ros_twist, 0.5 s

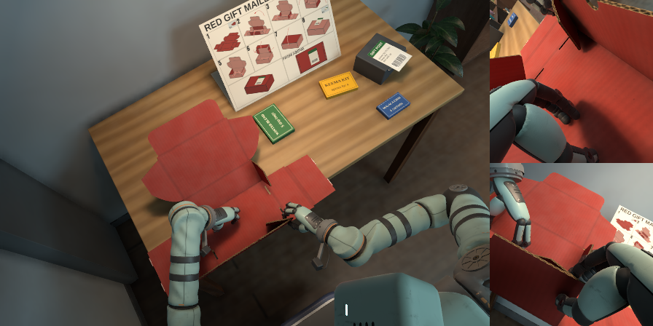R 414 -55 834, 39 37 -84, 91 -4 41, 10, tips 13 31 102, 18 52 103, 3 55 104. L 513 95 797, 5 13 -99, -5 99 12, 39, tips 13 -11 105, 18 -60 104, 3 -66 104. Base. Camera 179 91 1811, 42 -13 -90, -51 -85 -12

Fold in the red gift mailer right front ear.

right_twist: {linear: {x: -0.013, y: 0.017, z: -0.005}, angular: {x: -0.15, y: -0.01, z: 0.24}}
right_gripper: {position: 0.001}
right_thumb: {thumb_x: 0.002, thumb_y: 0.022, thumb_z: -0.008}
right_index: {index_x: 0.000, index_y: -0.012, index_z: -0.003}
right_middle: {middle_x: 0.000, middle_y: -0.008, middle_z: -0.002}
left_twist: {linear: {x: 0.000, y: 0.000, z: 0.000}, angular: {x: 0.00, y: 0.00, z: 0.00}}
left_gripper: {position: 0.044}
left_thumb: {thumb_x: 0.000, thumb_y: 0.000, thumb_z: 0.000}
left_index: {index_x: 0.000, index_y: -0.017, index_z: 0.003}
left_middle: {middle_x: -0.001, middle_y: -0.005, middle_z: 0.001}
cmd_vel: {linear: {x: 0.000, y: 0.000}, angular: {z: 0.000}}
